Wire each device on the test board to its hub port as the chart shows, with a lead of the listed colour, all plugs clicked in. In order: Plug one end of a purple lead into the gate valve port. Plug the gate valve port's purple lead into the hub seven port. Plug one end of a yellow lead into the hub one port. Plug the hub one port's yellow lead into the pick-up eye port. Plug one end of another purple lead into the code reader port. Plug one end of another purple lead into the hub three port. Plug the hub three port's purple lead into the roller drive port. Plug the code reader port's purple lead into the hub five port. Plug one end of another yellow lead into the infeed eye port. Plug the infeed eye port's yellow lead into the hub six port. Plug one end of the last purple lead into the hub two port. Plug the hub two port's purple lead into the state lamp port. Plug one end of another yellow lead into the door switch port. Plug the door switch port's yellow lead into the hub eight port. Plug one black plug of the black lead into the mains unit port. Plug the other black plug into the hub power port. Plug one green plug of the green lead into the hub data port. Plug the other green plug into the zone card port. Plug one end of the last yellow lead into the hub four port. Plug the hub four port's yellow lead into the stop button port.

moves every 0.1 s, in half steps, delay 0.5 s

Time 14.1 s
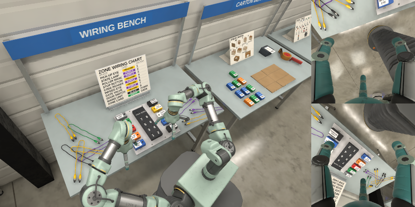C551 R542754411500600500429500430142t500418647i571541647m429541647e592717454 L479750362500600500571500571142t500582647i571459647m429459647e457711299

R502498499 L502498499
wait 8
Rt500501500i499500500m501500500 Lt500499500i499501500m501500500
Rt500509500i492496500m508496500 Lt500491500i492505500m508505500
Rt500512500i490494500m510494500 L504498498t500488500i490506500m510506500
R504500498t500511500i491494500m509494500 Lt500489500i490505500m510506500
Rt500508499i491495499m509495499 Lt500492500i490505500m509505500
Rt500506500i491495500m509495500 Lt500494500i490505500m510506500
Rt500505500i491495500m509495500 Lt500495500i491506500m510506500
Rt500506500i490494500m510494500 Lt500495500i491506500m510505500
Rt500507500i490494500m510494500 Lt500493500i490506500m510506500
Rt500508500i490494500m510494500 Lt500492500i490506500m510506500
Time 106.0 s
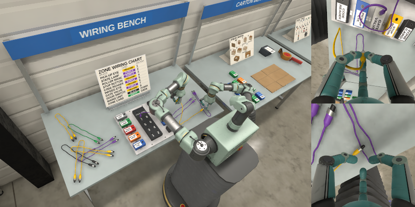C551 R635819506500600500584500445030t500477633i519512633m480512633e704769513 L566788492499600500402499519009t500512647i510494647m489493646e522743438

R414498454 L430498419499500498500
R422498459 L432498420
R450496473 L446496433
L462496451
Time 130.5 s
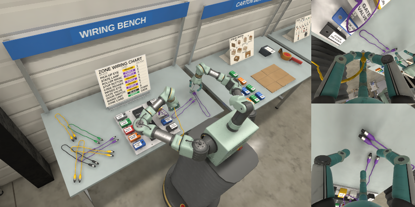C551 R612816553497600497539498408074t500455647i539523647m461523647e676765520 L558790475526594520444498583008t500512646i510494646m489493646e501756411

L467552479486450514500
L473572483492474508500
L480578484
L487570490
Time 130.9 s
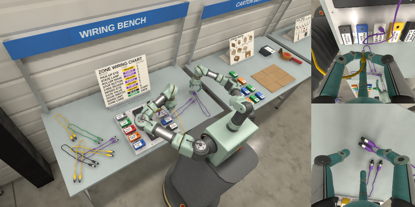C551 R613819554500600499535499406074t500455647i539523647m461523647e675766520 L550792470507600506408505538008t500512646i509494646m489493646e502751415

L495554493
L498534494
hold
hold
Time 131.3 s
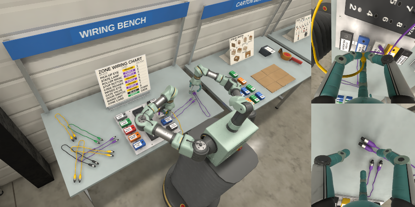C551 R613819554500600499535499406074t500455647i539523647m461523647e675766520 L546799468500600500402500518008t500512646i509494646m489493646e502753414

L501500497
hold
hold
hold
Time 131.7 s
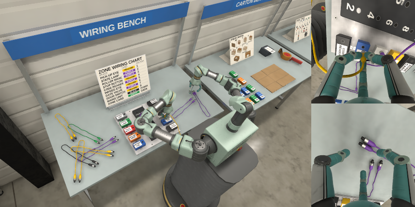C551 R613819554500600499535499406074t500455647i539523647m461523647e675766520 L544808467500600500401500517008t500512646i509494646m489493646e502760412

R497500499 L501498497
R493506503 L501502497
R482518510500502500500 L501508497
R475530517500504500500 L501514497
R473540518500506500500e454510498 L500518496
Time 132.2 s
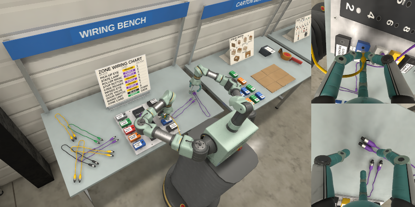C551 R613819554500600499535499406074t500455647i539523647m461523647e675766520 L545808467500600500401500517008t500512646i509494646m489493646e502760412

R478544516502506499500 L500522496
R488542507 L500524496
R494534502 L501524497
R506526500 L501522497
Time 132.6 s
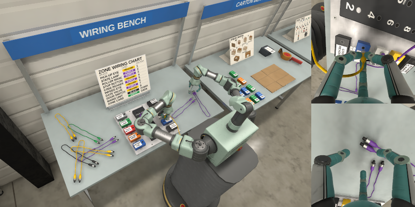C551 R611821556500600499535499406074t500455647i539523647m461523647e672767520 L545810467500600500401500517008t500512646i509494646m489493646e502761412

R513516501 L499520498
R525508503 L501522497
R535504505 L499524498
R540498507 L501526497
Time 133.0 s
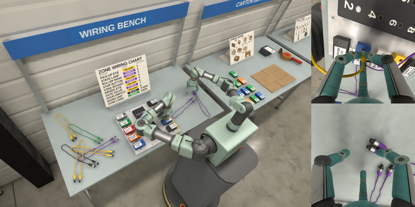C551 R608828558500600500532499405074t500455647i539523647m461523647e668768520 L545813467500600500401500517008t500512646i509494646m489493646e502762412

R542498507 L501524497
R537498506 L500524496
R529498503
R515498500
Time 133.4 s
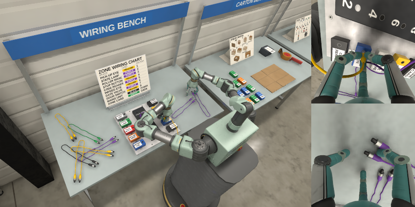C551 R610831558501600500532500405074t500455647i539523647m461523647e668770520 L545816467500600500401500517008t500512646i509494645m489493645e502764411

R500498496
R490498496
R487498495
hold
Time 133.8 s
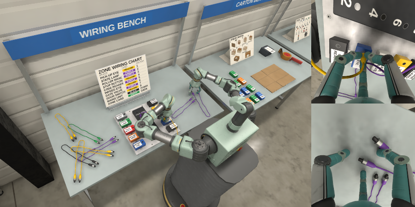C551 R616831560500600500532500405073t500455647i539523647m461523647e674770519 L545817467500600501401500517008t500512646i509495645m489493645e502766411

hold
hold
hold
hold
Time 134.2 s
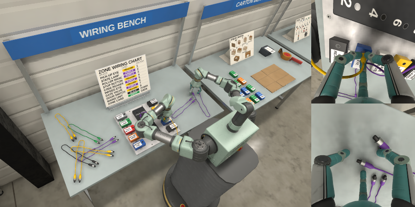C551 R616831559500600500532500405073t500455647i539523647m461523647e674770519 L545817467500600501401500517008t500512645i509495645m489493645e502766411

hold
R497498497
R495498498
R492498497500498500500t500504496i496498496m504498496
R495498498t500509492i490494487m510494487
Rt500512488i490494487m510494487
R499500498t500511490i491494491m509494491
Rt500508493i491494496m509495496
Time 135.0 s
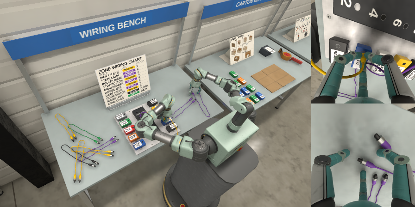C551 R616831559500600500532500405073t500455647i539523647m461523647e674770519 L545817467500600501401500517008t500512645i510495645m489493645e502766411

hold
Rt500503499m505497499
Rt500504500
Rt500495502i498499499m502499499
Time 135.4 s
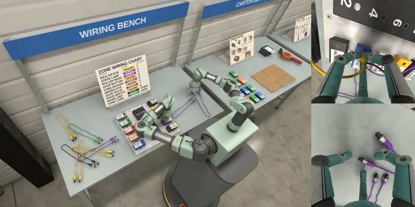C551 R615831559500600500533500406053t500464639i529517636m471517636e673770520 L545817467500600501401500517008t500512645i510495645m489493645e502766411

Rt500502499i493496497m507496497
Rt500503499i498499499m502499499
Rt500509497i495497497m505497497
Rt500503501i503502502m497502502
